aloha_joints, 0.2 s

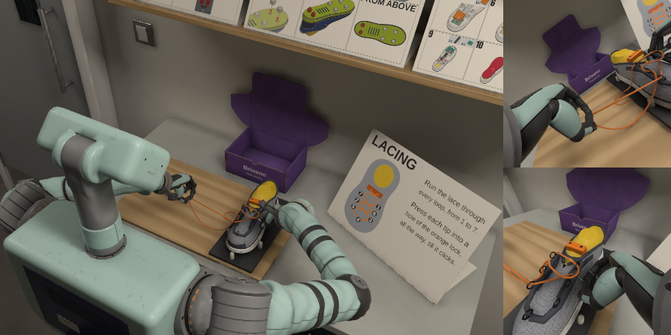R joints 50 36 -59 84 74 -48 71, 513 -28 78, -23 59 -77, 97 14 -18, 0, tips 14 34 90, 16 46 92, 6 38 52. L joints 27 52 -40 120 43 -75 88, 464 179 120, 15 -24 -96, -99 -3 -14, 0, tips 15 -34 91, 16 -43 93, 5 -38 52. Torso joints 358. Base. Camera -366 -492 1150, 66 37 -65, 49 -87 0
[0.469, 0.902, -0.696, 2.092, 0.759, -1.306, 1.537, 0.00, 0.015, -0.034, 0.091, 0.016, -0.043, 0.093, 0.005, -0.038, 0.052, 0.864, 0.631, -1.022, 1.474, 1.298, -0.839, 1.246, 0.00, 0.014, 0.034, 0.090, 0.016, 0.046, 0.092, 0.006, 0.038, 0.052, 0.358, 0.000, 0.000, 0.000]

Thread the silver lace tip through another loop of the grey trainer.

[0.465, 0.913, -0.691, 2.092, 0.764, -1.294, 1.530, 0.00, 0.016, -0.042, 0.086, 0.018, -0.035, 0.087, 0.005, -0.038, 0.053, 0.867, 0.628, -1.023, 1.475, 1.295, -0.841, 1.252, 0.00, 0.017, 0.040, 0.087, 0.017, 0.039, 0.088, 0.006, 0.038, 0.052, 0.358, 0.000, 0.000, 0.000]
